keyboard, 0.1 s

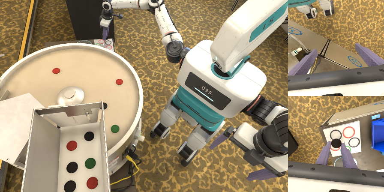R -195 906 1060, -15 99 3, -20 0 -98, 33. L 335 576 137, 0 100 0, 74 0 -67, 128. Base. Camera 975, 8 84 53, 100 -9 0

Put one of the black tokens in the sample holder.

R> d1 f1 w1 x5
